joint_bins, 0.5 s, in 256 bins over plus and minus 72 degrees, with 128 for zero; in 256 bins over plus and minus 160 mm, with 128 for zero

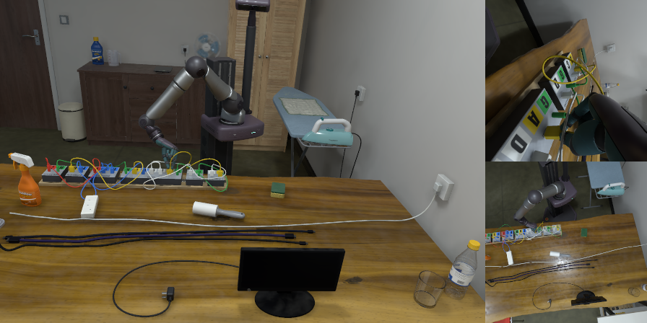R joints 69 52 -26 95 61 82 158, 219 -409 845, 49 -24 -84, 43 90 0, 0, tips 12 43 123, 16 59 127, 7 44 63, -10 42 56, -22 41 51. Torso joints 660. Base. Camera 1715 -931 1647, -77 47 -43, 49 87 7

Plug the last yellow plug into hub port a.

129 128 128 128 129 128 129 0 128 134 124 129 122 123 128 129 128 128 128 128 128 128 128 128 128 128 128
